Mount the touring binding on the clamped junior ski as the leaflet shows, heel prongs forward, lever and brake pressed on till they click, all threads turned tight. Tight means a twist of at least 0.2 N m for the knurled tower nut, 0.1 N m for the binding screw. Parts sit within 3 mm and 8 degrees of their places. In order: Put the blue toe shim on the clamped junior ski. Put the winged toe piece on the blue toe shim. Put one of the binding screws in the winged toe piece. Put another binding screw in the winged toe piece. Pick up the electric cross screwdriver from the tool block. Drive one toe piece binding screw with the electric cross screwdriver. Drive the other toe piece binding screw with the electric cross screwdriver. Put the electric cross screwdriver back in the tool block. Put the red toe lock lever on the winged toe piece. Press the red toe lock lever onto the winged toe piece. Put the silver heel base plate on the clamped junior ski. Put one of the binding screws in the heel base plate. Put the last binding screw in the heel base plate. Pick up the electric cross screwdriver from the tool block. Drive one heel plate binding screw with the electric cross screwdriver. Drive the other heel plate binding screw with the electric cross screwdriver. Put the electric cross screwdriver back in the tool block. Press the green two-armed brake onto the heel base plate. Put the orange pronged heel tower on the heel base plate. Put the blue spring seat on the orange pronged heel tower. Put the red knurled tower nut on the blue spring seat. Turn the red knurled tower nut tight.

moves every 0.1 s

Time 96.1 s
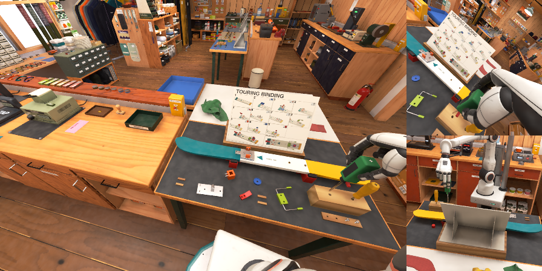C545 R635611318501600498507502600034t532539677i533597678m509592677r485561579l469560572e544533244

R504507496
Rt502540485
hold
hold
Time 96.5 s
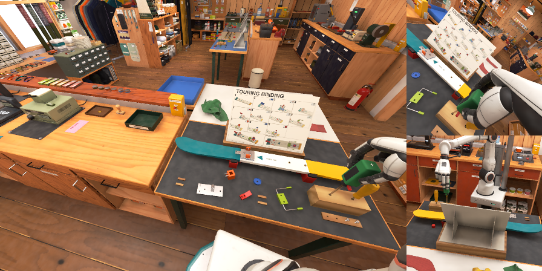C545 R636613317502600497507503600034t533539677i533597678m509592677r485561579l469560572e545533244

hold
hold
R499498500
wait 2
R500498500
hold
R500499500
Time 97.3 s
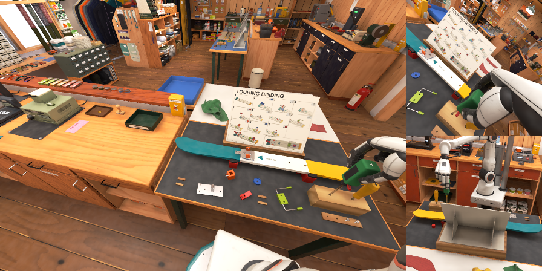C545 R636613318502600497507503600034t533539677i533597678m509592677r485561579l469560572e545533244

R501502500500499500500
R503505500500498500500
R503506500
R501505499
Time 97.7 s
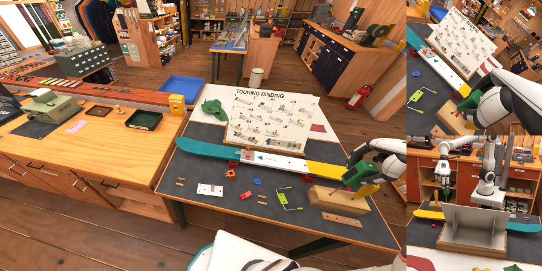C545 R637615318502600497505503600034t533539677i533597678m509592677r485561579l469560572e547533245

R499503499
hold
hold
hold
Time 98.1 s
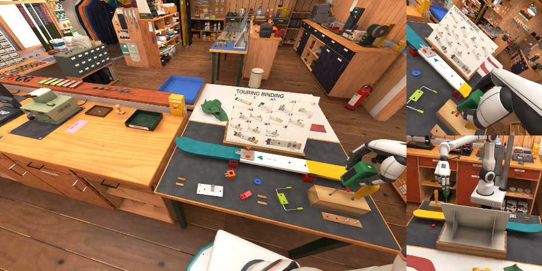C545 R637616318502600497505503600034t533539677i533597678m509592677r485561579l469560572e547533245

R499508500
R499519500
R500523500
R500522499
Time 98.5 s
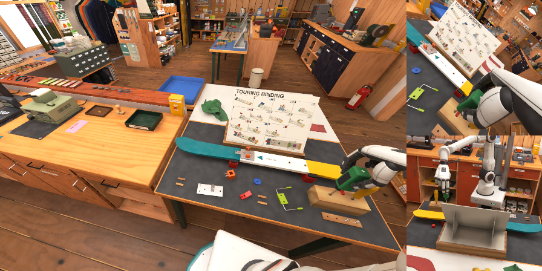C545 R637625318502600497505503600034t533539677i533597678m509592677r485561579l469560572e548533245

R499520499
R499518499t500531490i498483495m499487495
R500510499t500511498i499494499m499496499
Rt500499500i500501500m500501500
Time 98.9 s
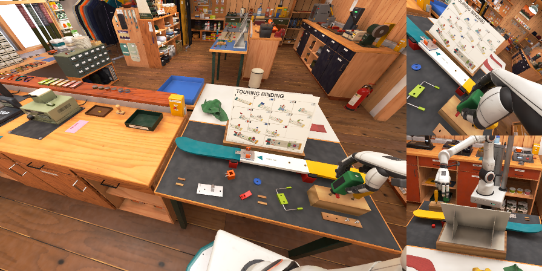C545 R637631318502600497505503600036t534538677i533598678m508592677r485561579l469560572e550533246

Rt500499500i500501500
Rt500499500i500502500m501502500
Rt500498500i500502500m500502500
Rt498494500i500505500m500506500r500499502l500499502
Rt492489499i500510499m500512500l500500504
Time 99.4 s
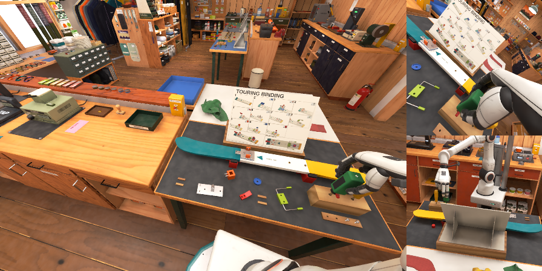C545 R637631318502600497505503600043t534534677i533601679m509596677r485561580l469560572e550533246

Rt490489499m500512500r500497508l500498505
Rt491494500i500505500r500498505l502497508
Ri501500500r500498509l501498505
Rt497500500m500501500r500499507l501500504
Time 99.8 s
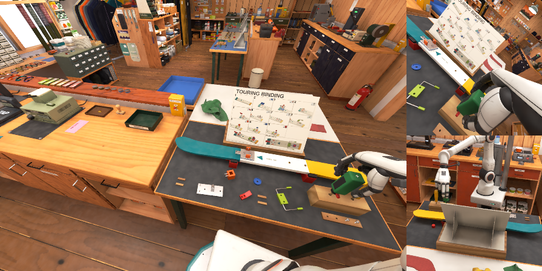C545 R637631318502600497505503600063t523524677i533609678m509607678r486558587l469556580e550533246

R499498500r500499506l500500502
R499492500l501500502
R500483500
R500470500l501499502
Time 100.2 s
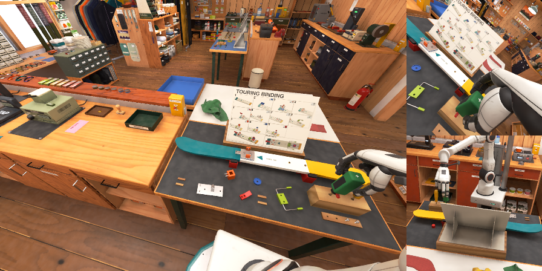C545 R637629318502600497505503600062t522525676i534608678m509608678r486557593l469557583e549533246

R500461499
R500461500
R499471500
R499484500
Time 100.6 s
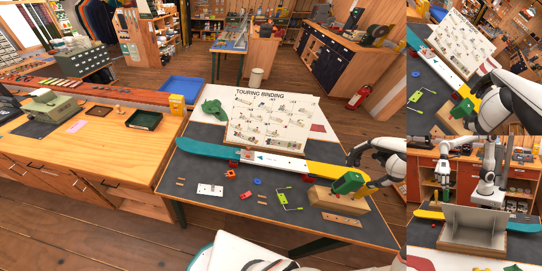C545 R637613318502600497505503600062t522524676i534608678m509608678r486557594l470556584e546533244

R500495500
R500500500
hold
hold
Rt500496501i499506502m499494498
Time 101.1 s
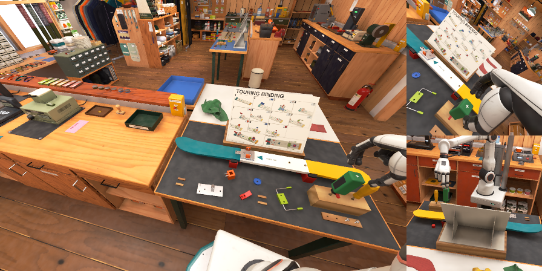C545 R637611318502600497505503600062t522524676i534608678m509608678r486557594l470556584e546533244

Rt499484503i495519503m498473482
Rt500472501i493526501m498461459
Rt501470499i490531497m500463440
Rt501475496i492522495m501482449
